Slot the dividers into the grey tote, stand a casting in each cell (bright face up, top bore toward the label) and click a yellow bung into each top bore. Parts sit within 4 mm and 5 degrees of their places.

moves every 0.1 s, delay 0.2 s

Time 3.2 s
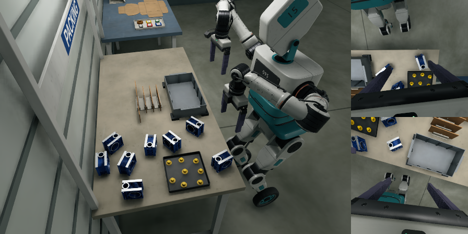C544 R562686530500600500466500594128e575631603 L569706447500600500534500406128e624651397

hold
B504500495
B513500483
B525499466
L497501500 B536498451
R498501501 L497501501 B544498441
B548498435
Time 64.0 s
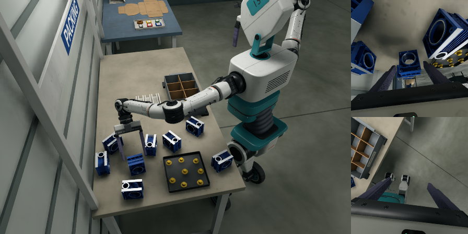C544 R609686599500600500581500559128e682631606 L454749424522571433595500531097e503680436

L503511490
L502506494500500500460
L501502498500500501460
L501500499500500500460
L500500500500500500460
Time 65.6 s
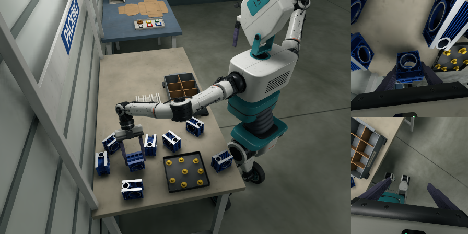C544 R609685599500600500581500559128e682631606 L456748418516585449595500531075e511670428

L501504500524500509500
L500505500523500508500
L499505500523500508500
L500505501523500508500
L500504500523500508500
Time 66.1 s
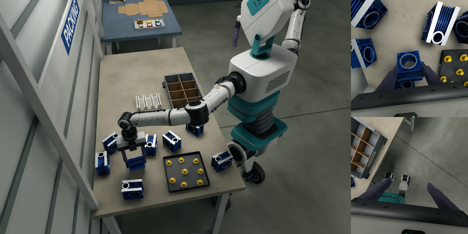C544 R609685599500600500581500559128e682631606 L456751418502600493595500531075e526665417

L500504500523500508500
L500505501523500508500
L500505501523500508500
L500505501523500508500
L500505501522500508500
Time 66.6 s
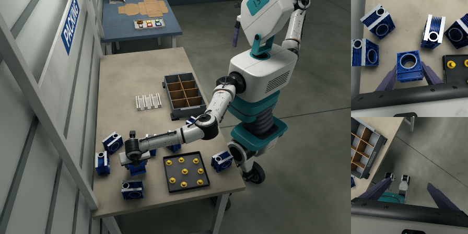C544 R609685599500600500581500559128e682631606 L456754418488592538595500531075e536676410

L499507501518500507500
L499509501514500505500
L500508502507500502500
L500507502502500500522
hold
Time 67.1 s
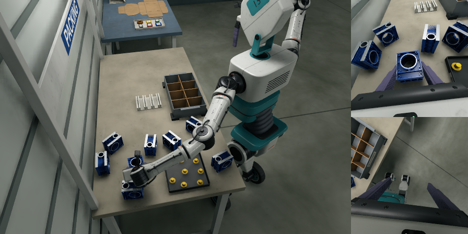C544 R609685599500600500581500559128e682631606 L456758419478571567595500531075e534693411

hold
hold
L501503500500500500500
L500500500
L500498498
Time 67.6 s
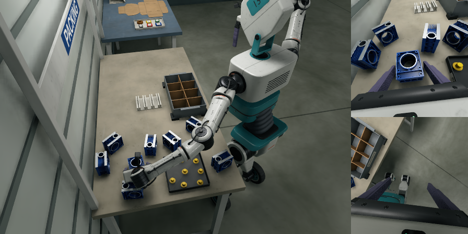C544 R609686599500600500581500559128e682631606 L456760419478571567595500531097e534695412

L502494495
L504489490
L505480486499500499500
L505473485497500499500
L504476488492500497500
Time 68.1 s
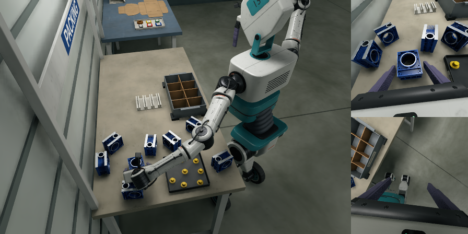C544 R609685599500600500581500559128e682631606 L457754415478571567595500531097e533692411

L503482493486500495500
L502486496484500494500
L502487496484500494500
L501488498484500494500
L499489501483500495483
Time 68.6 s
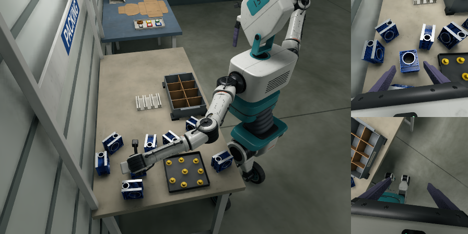C544 R609686599500600500581500559128e682631606 L459744411484585550595500531097e537681409

L498492505483500495500
L497495507484500494500
L497499509484500494500
L497502510484500494500
L495503513487500495500
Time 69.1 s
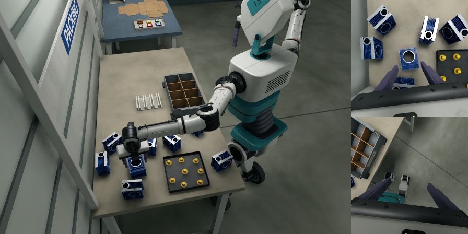C544 R609686599500600500581500559128e682631606 L458740413494598519595500531080e536666411

L495504514490500496500
L497503509494501498500
hold
hold
hold
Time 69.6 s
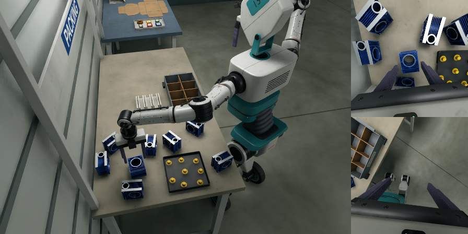C544 R609686599500600500581500559128e682631606 L456742419500600500595500531080e530660417

hold
hold
L498502504495500498517
L497503509490500497500
L497504510486500495500
L498504507485500495500
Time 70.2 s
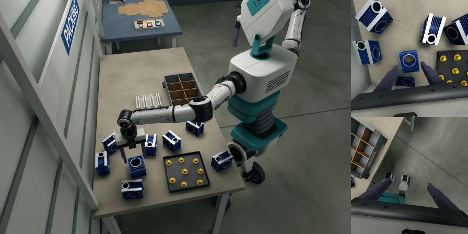C544 R609685599500600500581500559128e682631606 L456742419501600497595500531080e529660417

L498504505485500495500
L498503505484500495500
L498503505484500494500
L498504505484500494500
L498505505484500495500
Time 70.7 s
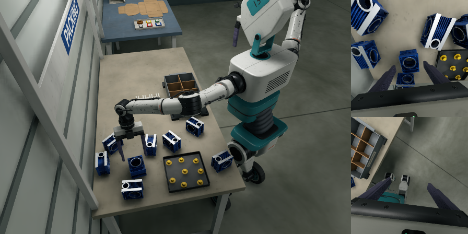C544 R609685599500600500581500559128e682631606 L454744423510595469595500531097e518660425

L498506504485500495500
L499510501489500496500
L501514499493500497500
L501510498496500499500
hold
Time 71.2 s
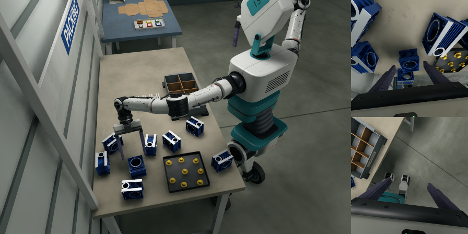C544 R609686599500600500581500559128e682631606 L454747425518582445595500531097e507669433

hold
hold
L503509493
L505518487500501500500
L505520485
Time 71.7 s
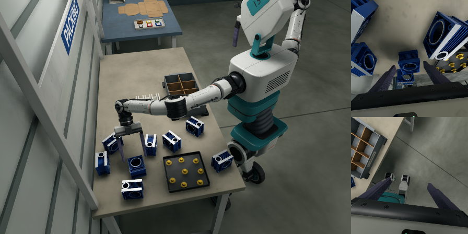C544 R609686599500600500581500559128e682631606 L454750425519579442595500531097e506672434

L505518487
L503512491
L501507495500500500460
L501503498500500500460
L500501500501500500460
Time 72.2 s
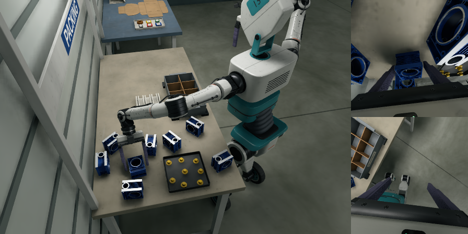C544 R609685599500600500581500559128e682631606 L456759418518579442595500530097e506671433

L500500500
L500500500500500500460
L500500500500500500490
L500499500500500500490
L500494500500500500490
L500488500
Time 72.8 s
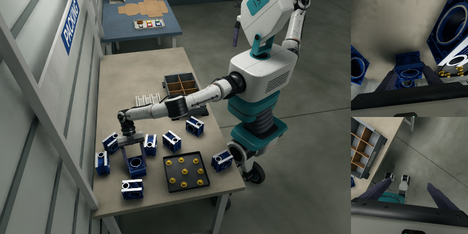C544 R609686599500600500581500559128e682631606 L456759418518579442595500530075e506671433

L500484500505500502500
L500484500511500504500
L500488500518500506500
L500493501522500507500
L500495501523499508500
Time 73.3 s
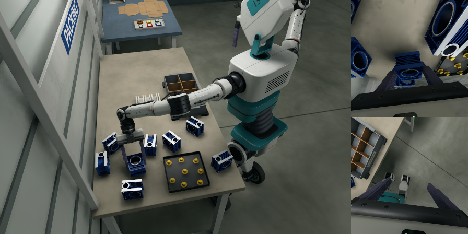C544 R609685599500600500581500559128e682631606 L456754417516584449595500530075e510664431

L500495501523499508500
L500495500523500508500
L500495500524500508500
L500495500524500508500
L500496500523500508500
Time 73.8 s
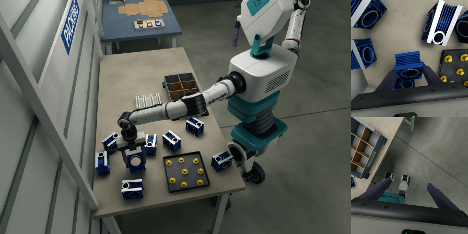C544 R609686599500600500581500559128e682631606 L456751418502600495595500530075e527659418

L500498500523500508500
L500500500523500508500
L500502500523500508500
L500503500522500508500
Re499500500 L499503501522500508500e499547498
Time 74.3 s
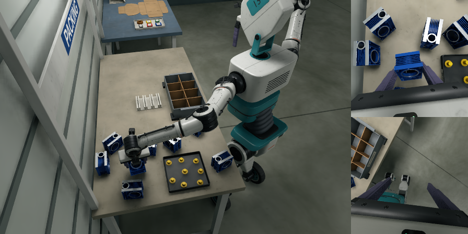C544 R609685599500600500581500559128e682631606 L456750418487591540595500531075e535673411

L499504501522500507500
L500507502519500506500
L499507502515500505500e482534513
L499506502508500503500
L499506502503500501522
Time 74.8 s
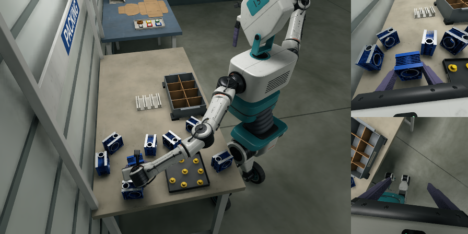C544 R609685599500600500581500559128e682631606 L456753418477567571595500531075e532692412

L500503501
hold
hold
hold
hold
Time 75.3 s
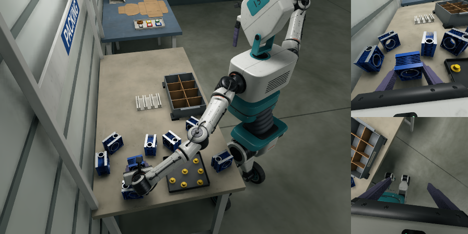C544 R609685599500600500581500559128e682631606 L456755419475561576595501530075e529698415

hold
hold
L501499499
L502496494
L504490489
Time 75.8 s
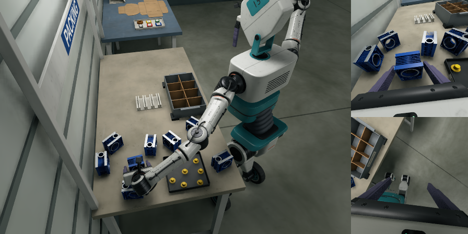C544 R609686599500600500581500559128e682631606 L456755419476561576595500531097e529698415

L505481484499500500500
L506475482497500499500
L505478487492500497500
L503483493487500495500
L502486496485500495500
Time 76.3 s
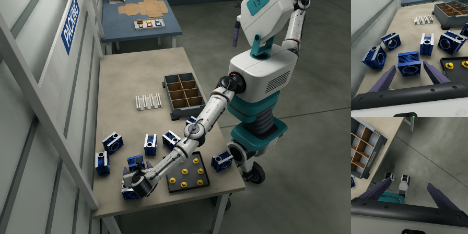C544 R609686599500600500581500559128e682631606 L458747412476562574595500531097e525694416

L501488497484500495500
L501489497484500495500
L501488498484500495483
L500489501484500494500
L498491504484500494500
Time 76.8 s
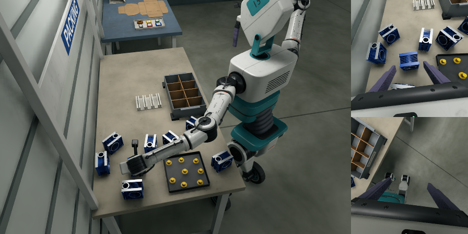C544 R609686599500600500581500559128e682631606 L459739409484585550595500530097e537675410

L497495506484500495500e498472506
L497499508484500495500
L497501509484500495500
L497503510484500494500
L496503512486500495500
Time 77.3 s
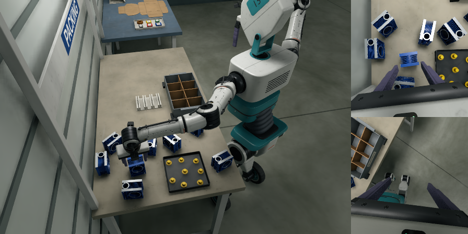C544 R609685599500600500581500559128e682631606 L458736412492597524595500531080e536663412

L495503514488500496500
L497502511493500498500
hold
L500500500
hold
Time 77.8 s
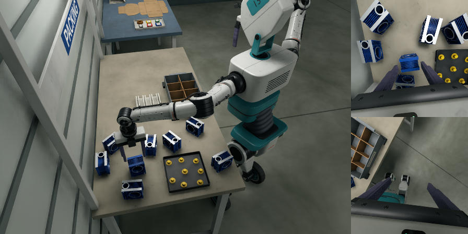C544 R609686599500600500581500559128e682631606 L456737418500600500595500531080e530656418

L500500500500500500517
L498502504496500498500
L497504508491500497500
L497506509487500496500
L498504506485500495500
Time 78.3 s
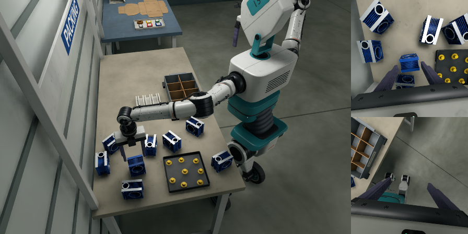C544 R609685599500600500581500559128e682631606 L456737419501600498595500531080e529655419

L498503505485500494500
L498503505485500494500
L498504504484500495500
L498504504484500495500
L498503505484500494500
